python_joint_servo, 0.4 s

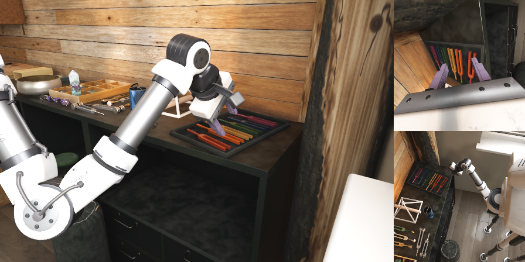R joints 97 29 -52 124 -134 98 78, 627 -326 894, 65 -5 -76, -76 7 -65, 56. Torso joints 644. Camera 59 -617 1118, 77 51 -37, 56 -83 1
arm.servo_j([1.695, 0.508, -0.910, 2.157, -2.340, 1.707, 1.366])
arm.gripper.move(0.056)
torso.move(0.644)

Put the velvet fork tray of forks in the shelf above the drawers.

arm.servo_j([1.674, 0.482, -0.938, 2.172, -2.385, 1.696, 1.387])
